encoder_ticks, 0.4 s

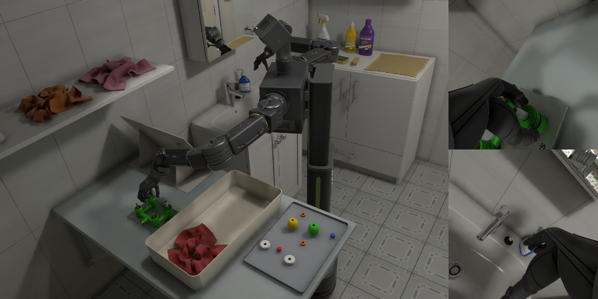R joints 92 130 -82 127 -100 64 -155, 274 -537 206, 0 0 -100, 90 -43 0, 81, tips 13 -10 103, 18 89 104, 3 90 105, -11 90 102, -24 88 86. L joints 92 71 -112 96 49 -58 82, 540 457 57, 0 0 -100, -78 -63 0, 41, tips 12 -12 105, 20 -66 105, 6 -66 106, -8 -33 53, -18 -32 49. Torso joints 743. Base. Camera -204 1449 1038, 30 -78 -55, -95 -29 -11
3093,3533,1111,3497,906,2775,288,81,13,-10,103,18,89,104,3,90,105,-11,90,102,-24,88,86,3095,2859,770,3135,2605,1389,2978,41,12,-12,105,20,-66,105,6,-66,106,-8,-33,53,-18,-32,49,743,0,0,2048

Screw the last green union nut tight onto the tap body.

3093,3533,1111,3497,906,2775,288,81,13,-10,103,18,89,104,3,90,105,-11,90,102,-24,88,86,3095,2859,771,3132,2615,1391,2965,34,12,-17,105,20,-61,105,6,-61,106,-8,-34,55,-18,-32,50,743,0,0,2048
